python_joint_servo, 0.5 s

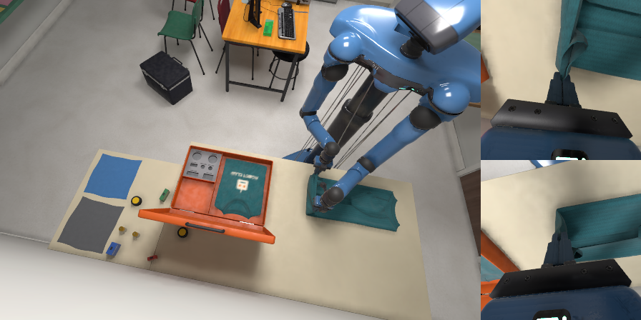R joints -46 -10 124 -3 -105 20, 304 1 122, 14 7 -99, -43 90 0, 4. L joints -15 12 99 1 -105 41, 506 97 120, 9 -4 -100, -42 90 -7, 6. Torso joints 748. Base. Camera 1043 -115 1377, -38 -21 -90, -58 81 5
right.servo_j([-0.809, -0.181, 2.164, -0.057, -1.832, 0.343])
right.gripper.move(0.004)
left.servo_j([-0.265, 0.208, 1.725, 0.013, -1.838, 0.710])
left.gripper.move(0.006)
torso.move(0.748)
base.move(0.000, 0.000, 0.000)

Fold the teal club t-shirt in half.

right.servo_j([-0.843, -0.175, 2.165, -0.069, -1.834, 0.373])
right.gripper.move(0.000)
left.servo_j([-0.251, 0.197, 1.747, 0.013, -1.850, 0.697])
left.gripper.move(0.007)
